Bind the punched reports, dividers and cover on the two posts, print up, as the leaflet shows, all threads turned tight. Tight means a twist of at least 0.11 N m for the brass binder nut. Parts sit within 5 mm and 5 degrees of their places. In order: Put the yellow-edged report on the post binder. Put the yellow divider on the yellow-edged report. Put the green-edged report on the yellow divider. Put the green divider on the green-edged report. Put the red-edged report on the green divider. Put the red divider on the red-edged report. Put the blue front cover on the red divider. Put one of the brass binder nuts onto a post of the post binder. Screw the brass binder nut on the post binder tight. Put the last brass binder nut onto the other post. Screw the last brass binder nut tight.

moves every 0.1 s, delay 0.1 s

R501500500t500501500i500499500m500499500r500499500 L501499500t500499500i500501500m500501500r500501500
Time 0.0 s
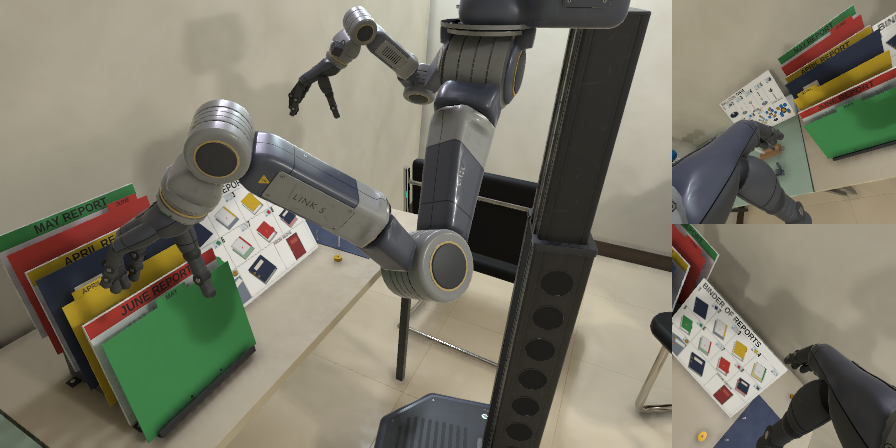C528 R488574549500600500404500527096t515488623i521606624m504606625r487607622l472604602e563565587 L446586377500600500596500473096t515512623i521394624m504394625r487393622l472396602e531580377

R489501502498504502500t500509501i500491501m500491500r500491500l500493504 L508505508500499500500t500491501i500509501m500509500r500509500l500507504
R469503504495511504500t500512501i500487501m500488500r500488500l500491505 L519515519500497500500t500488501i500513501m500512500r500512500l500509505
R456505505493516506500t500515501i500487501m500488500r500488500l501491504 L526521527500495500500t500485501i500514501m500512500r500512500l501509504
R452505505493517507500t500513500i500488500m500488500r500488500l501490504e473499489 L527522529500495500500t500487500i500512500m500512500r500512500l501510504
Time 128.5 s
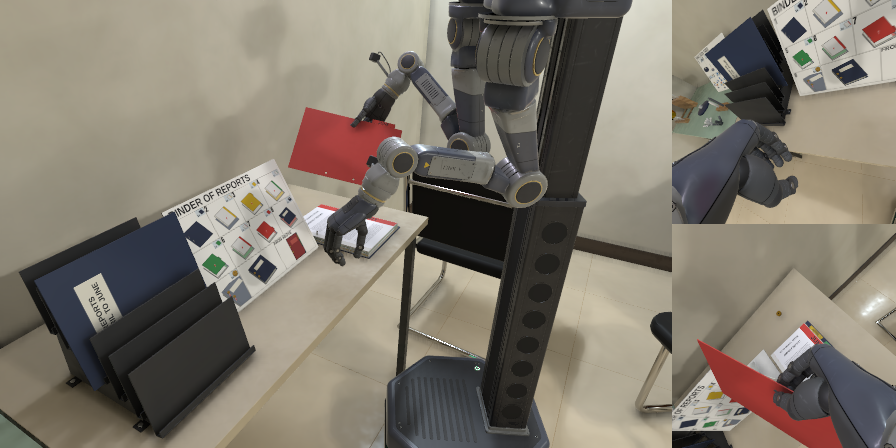C528 R517597592437539433478574564000t515541624i521553626m504552625r488550622l473550609e594601556 L508631467511599496598490515020t515471624i521436626m504436625r488435622l472433609e601597484

R513546515488508500500 L492521546498501494500
R510544513489507500500 L493519543498501494500
R507539511490506500500 L495518538498501494500
R505534509492506500500 L497518532498501494500e435500442
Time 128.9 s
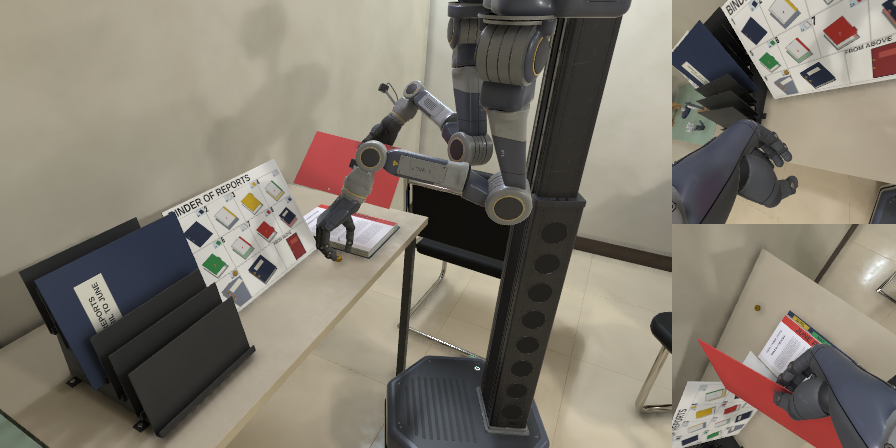C528 R522617599429526435485585551000t515541624i521553625m504552625r488550622l473550609e591599547 L503641488521597491597480514020t515471624i521436626m504436625r488435622l472433609e590602470

R504531508493505500500 L496516530499500495500
R503533508492505499500 L494515536499501495500
R502537510491506500500 L493518543499501494500
R500539510491506500500 L493521548498501493500
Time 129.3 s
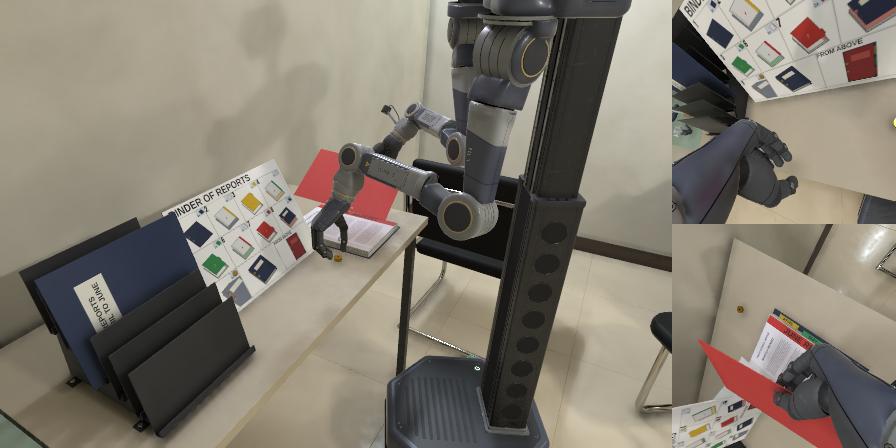C528 R523632603424519438489591541000t515541624i521553625m504552625r488550622l473550609e591600549 L501649501529595487595473514020t515471624i521436626m504436625r488435622l472433609e563600453

R499538509492505500500 L493522550498501492500
R498536508493505500500r501496498 L493522549498501493500
R498533507493505500500 L493522547498501493500
R499527505494504500500 L495518540498501494500
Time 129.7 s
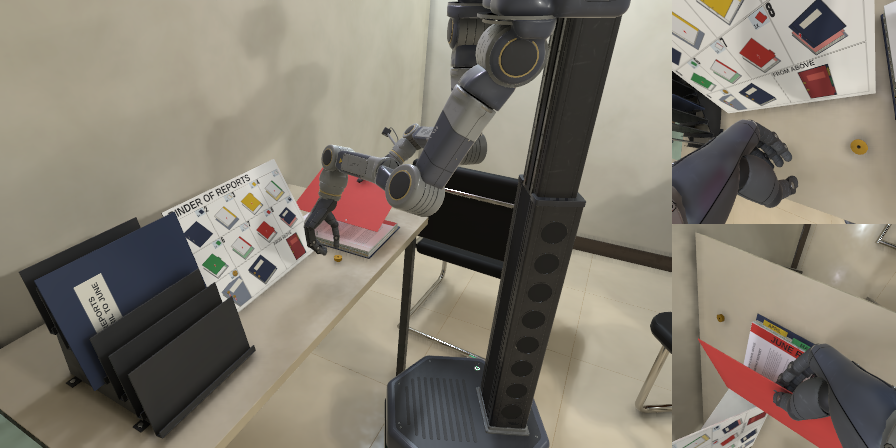C528 R522649607419511443492595530000t515541624i521553625m504552625r488550622l473550609e591601555 L496658522540590483592462514020t515471624i521436626m504436625r488435622l472433609e540591466

R500514502 L498509522
hold
R501499498
hold
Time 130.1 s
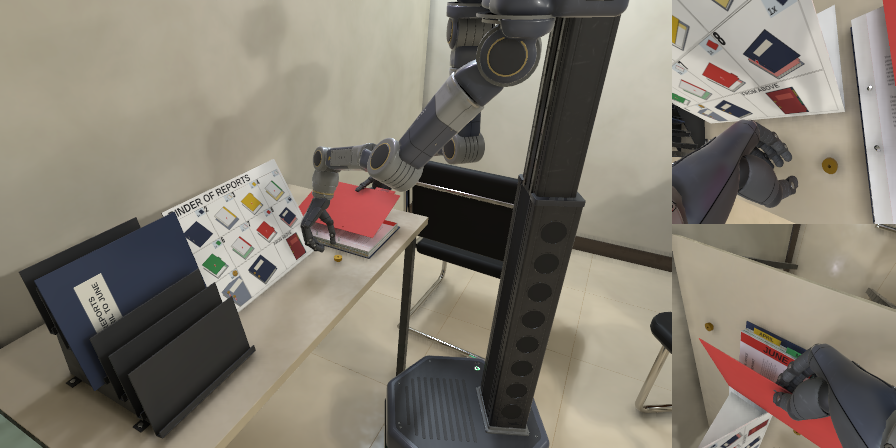C528 R521656609417508445493597525000t515541624i521553625m504552625r488549621l473550609e591602559 L495663534545587481589457514020t515471624i521436626m504436625r488435622l472433609e534585480

L501500498
hold
hold
hold
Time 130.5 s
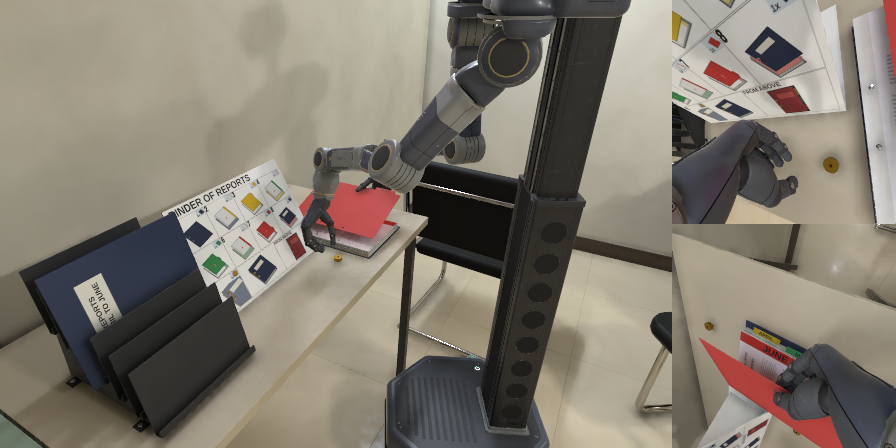C528 R521656609417508445493597525000t515541624i521553625m504552625r488549621l473550609e591602559 L495663533544588481590458514020t515471624i521436626m504436625r488435622l472433609e534585479

R500498499
hold
hold
hold
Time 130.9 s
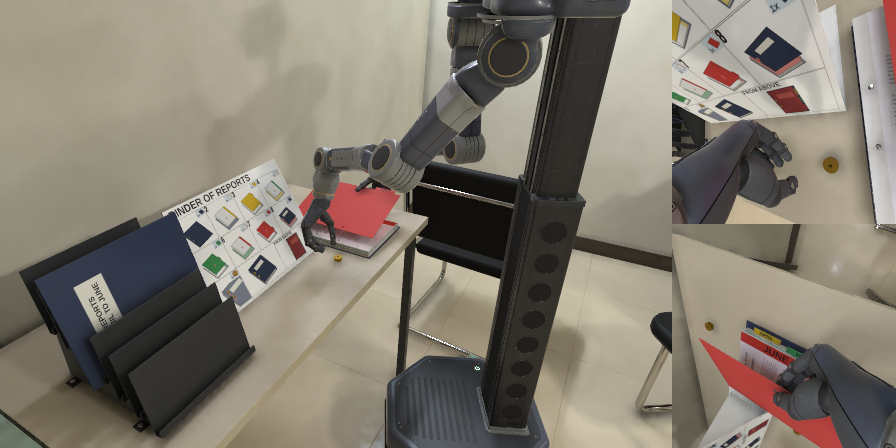C528 R521656609417508445493597525000t515541624i521553625m504552625r488549621l473550609e591602559 L495663533544588481590458514020t515471624i521436626m504436625r488435622l472433609e534586479

R498501492
R495503485500501499500
R494505483
R495505486e497498491
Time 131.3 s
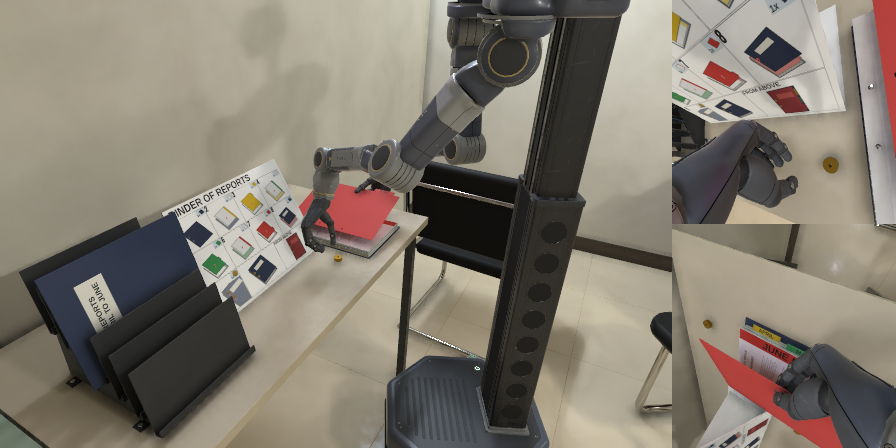C528 R519657605416509446494597525000t515541624i521553625m504552625r488549621l473550609e591601555 L495663533544588481590458514020t515471624i521436626m504436625r488435622l472433609e534586479

R497506490
R499507495
R500507497
R500507499
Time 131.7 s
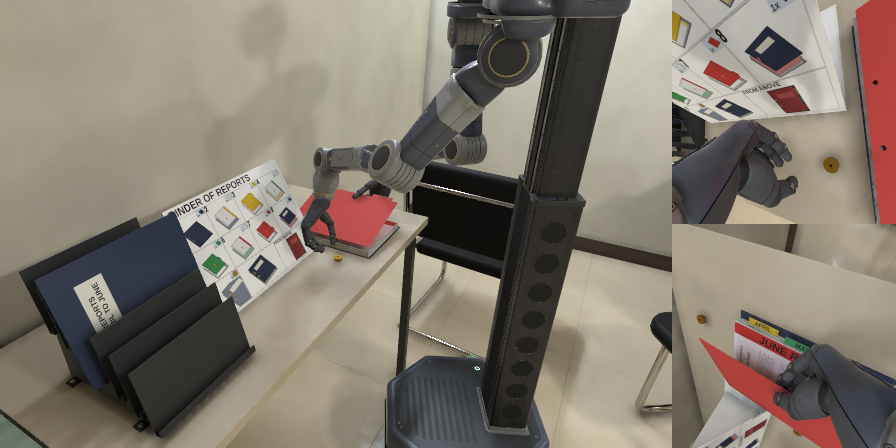C528 R518660602416509446494597525000t515541624i521553625m504552625r488549621l473550609e590601554 L495663533544588481590458514020t515471624i521436626m504436625r488435622l472433609e534585479

R500504499
hold
hold
hold
hold
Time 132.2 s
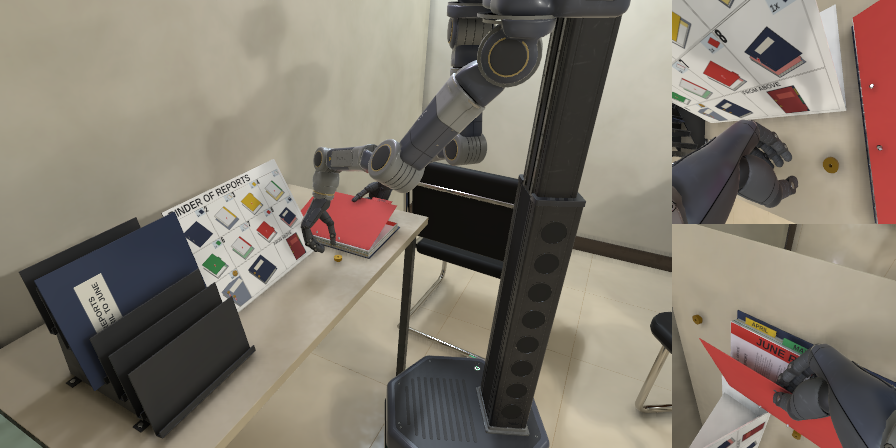C528 R518662601416509446494597525000t515541624i521553625m504552625r488549621l473550609e590601555 L495663533544588481590458514020t515471624i521436626m504436625r488435622l472433609e534585479

R501499499
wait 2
R501501499502500497500
R502502499505500495500
R502502499506501494500
R501502499507501492500
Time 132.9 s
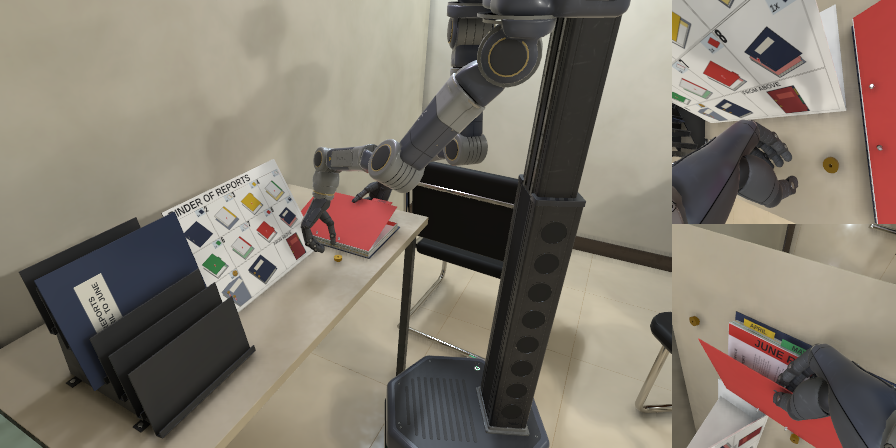C528 R518663601417514446498596529000t515541624i521553625m504552625r488549621l473550609e591601553 L495663533544588481590458514020t515471624i521436626m504436625r488435622l472433609e534585479

R501502499508501492500
R501501499507501493500t501515494i499490496m500499499r500498499
R501500500505500495500t500505499i500496499m500499500r500499500
R500500500502500498500t500499500i500501500m500501500r500501500l500501500
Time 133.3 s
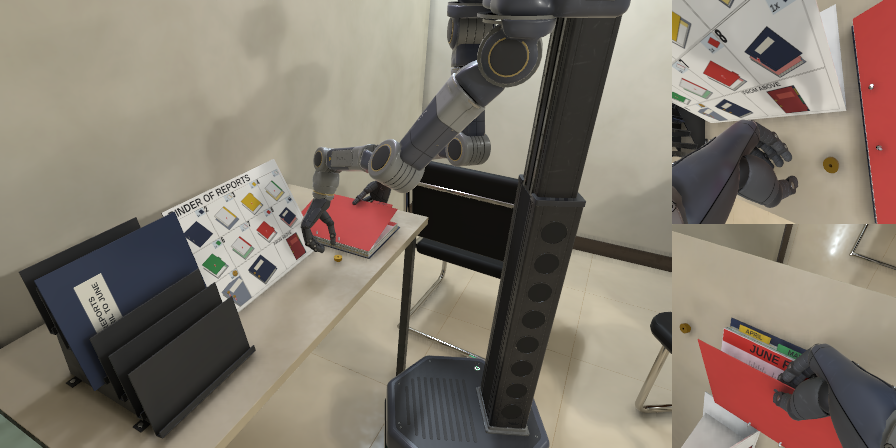C528 R518664602418529450509592539000t515541624i521553626m504552625r488549621l473550609e591600549 L495663533544588481590458514020t515471624i521436626m504436625r488435622l472433609e534585479

Rt500498500i500502500m500502500r500502500l500502500
R501499499t500497500i500503500m500504500r500504500l500504500
Rt500496500i500504500m500505500r500505500l500505500
Rt499493500i500507499m500507500r500511500l500509500
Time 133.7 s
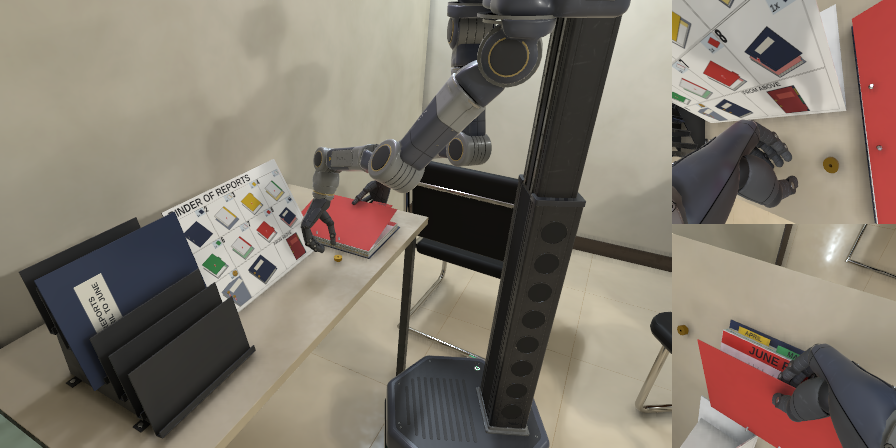C528 R518665602419532451510591541003t516538625i522557626m504555625r488552621l473553609e591600549 L495663533544588481590458514020t515471624i521436626m504436625r488435622l472433609e534585479

Ri499506499r500508500l500506500
Ri499505499r500506500l500507500
Rt500499500l499505500
R501500500i500499500
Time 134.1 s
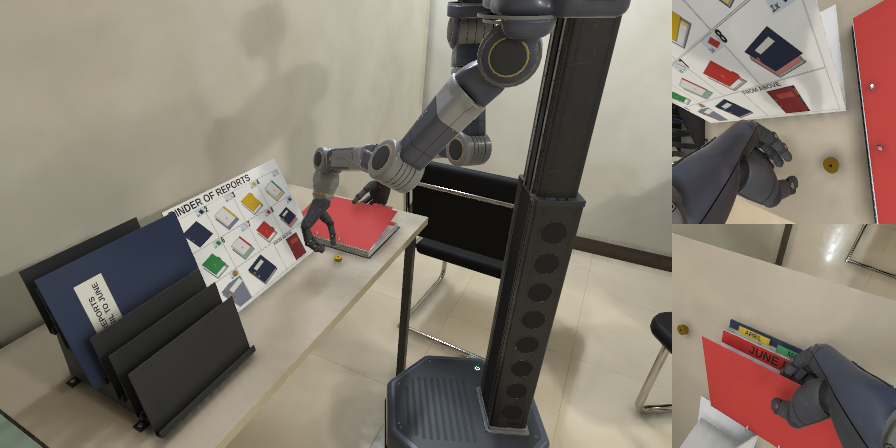C528 R518665602419531451510591541016t515532625i521564625m504561625r488561621l473561609e591600549 L495663533544588481590458514020t515471624i521436626m504436625r488435622l472433609e534585479

R502501501502500499500i500497501
R503503502505500497500
R503504503506500496500i500498500
R503503503506500497500m500501501
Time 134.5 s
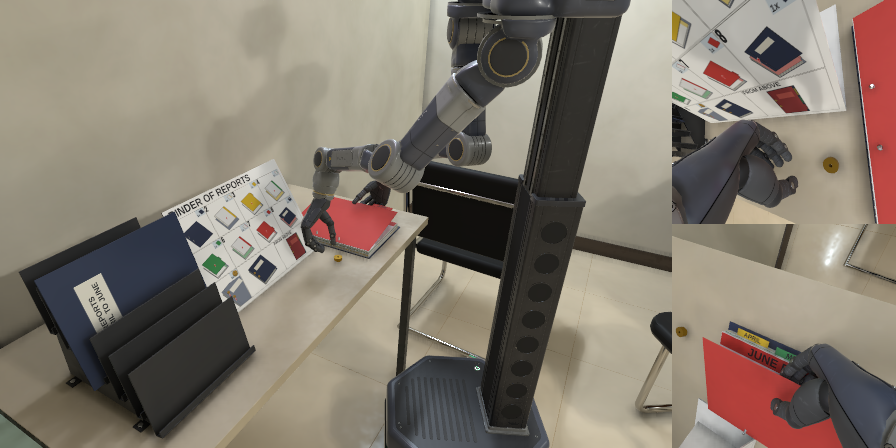C528 R519666603420536452513588545015t515532625i521563626m504561625r488562621l472564609e592599548 L495663533544588481590458514020t515471624i521436626m504436625r488435622l472433609e534585479

R502502501503500498500i500498499
R501500500501500499500
hold
hold
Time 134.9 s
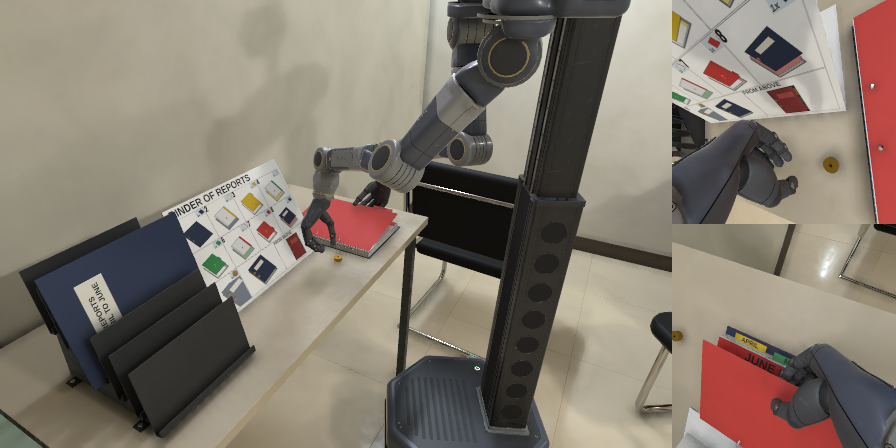C528 R519667604421540454515586549015t515532625i521561625m504562626r488562621l472564609e592599548 L495663533544588481590458514020t515471624i521436626m504436625r488435622l472433609e534585479

R503500502505500497500 L503492483501500502500
R505500505509500494500i501500500 L506484466502500505500e513517455
R506499506510500494500 L508480459503499506500
R507498507508500495500 L509480459503499506500
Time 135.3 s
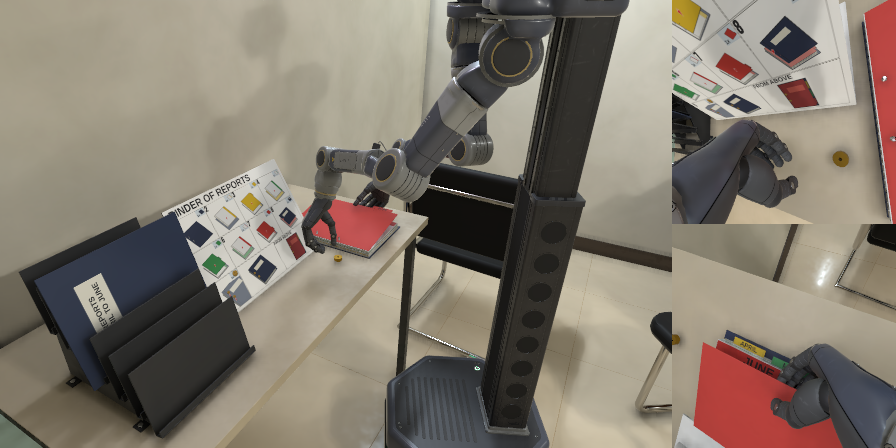C528 R520667605423546456519582554015t515532625i521561625m504562626r488562621l472564609e592599546 L496660526541589482591461513020t515471624i521436626m504436625r488435622l472433609e537589470

R508496511505500497500 L509480460503499506500
R510494515 L508480461502499506500
R512488518i499500500m500499499 L508480462502499506500
R511482517501500500500t500497500i499503500m500502499r500503500l500503500 L508481462502499506500e551513488
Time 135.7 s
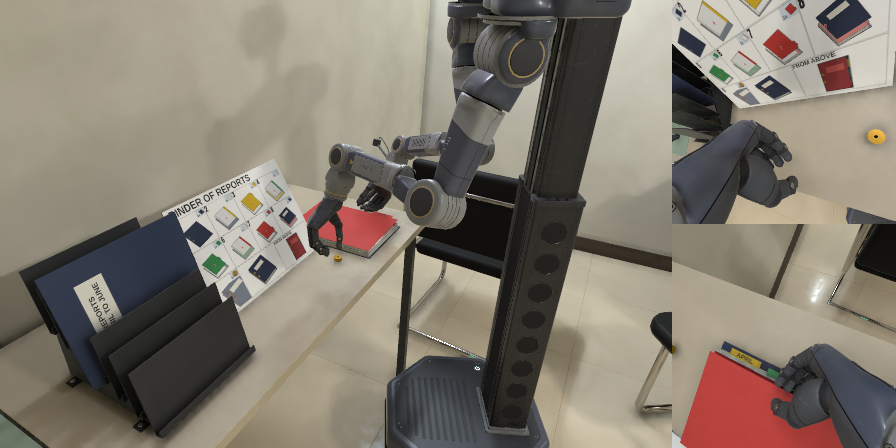C528 R523666610425553460522576561015t515532625i522561625m504562626r488562621l472564609e592599546 L499651509533594487594469513020t515471624i521436626m504436625r488435622l472433609e553597455

R502474500504496500500 L508481462502499506500e561512507
R490466481507492500500t500497500i500503500m500503500r500503500l500503500e501493480 L507481463502499506500e573510536
R483462471509489500500e504491476 L506481462502499506500e571502559
R481461471510489500500e507491479 L507481461502499506500e556493558
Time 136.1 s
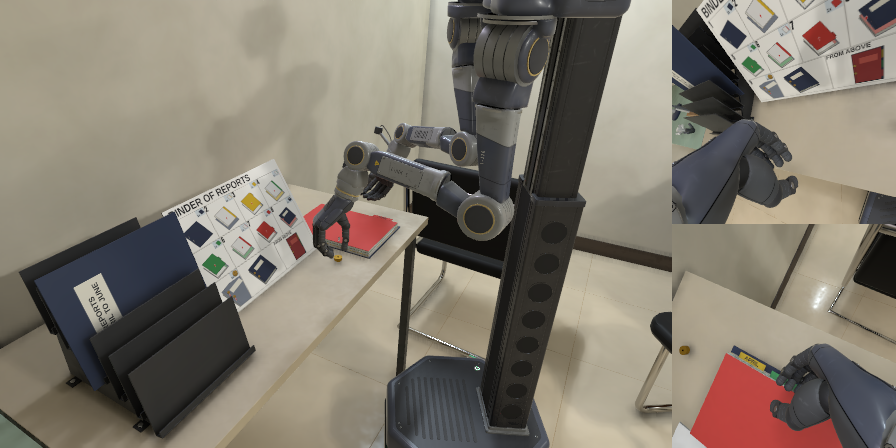C528 R524655610428556459519573566020t515529625i521564625m504564625r488565621l472567609e592598543 L502643493524597491596478514020t515471624i521436626m504436625r488435622l472433609e581603460

R479461471509489500500 L508482460501499506500e538488544
R477462471509489500500 L508483460501499506500
R475463472510488500500 L508482460502499506500
R474464472510488500500 L508481461502499506500
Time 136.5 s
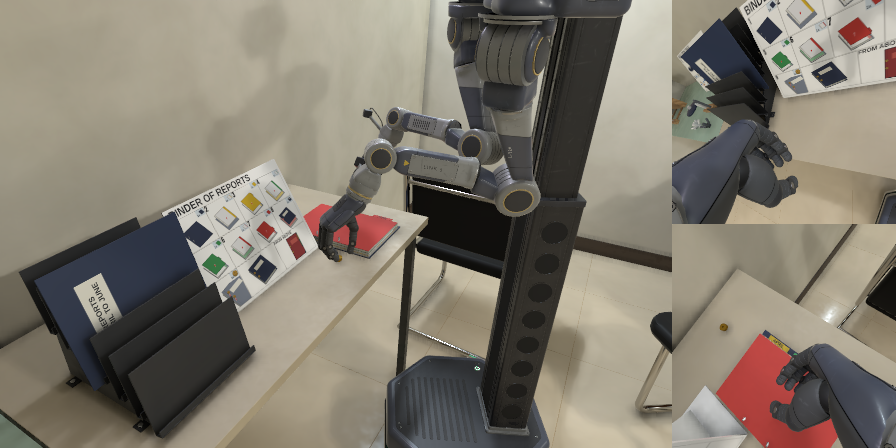C528 R514637596436563456505560580022t515528625i521565625m504565625r488566621l472568609e598594537 L506634474514599495598487515020t515471624i521436626m504436625r488435622l472433609e600598483

R472465474510488500500 L508481461502499506500
R469466475510488500500 L507481462502499506500
R467469477510488500500 L507481463502499506500
R467471478509489500500 L507482465502499506500
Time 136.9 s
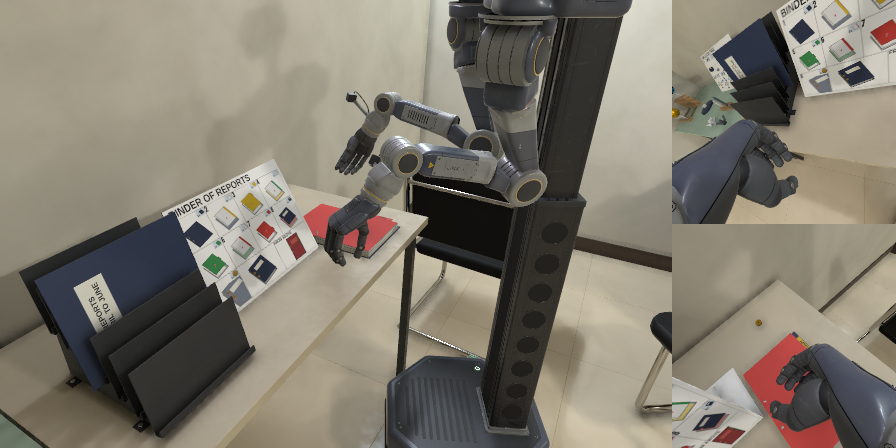C528 R503624585443569456492549587022t515528625i521565625m504565625r488566621l472568609e599597544 L509627460506600498598495516020t515471624i521436626m504436625r488435622l472433609e602596487

R471476481508490500500 L505488476
R477482485507491500500e481504586 L503495491500500501500
R478485487506492500500e472495574 L501499499
R474483486506492500500
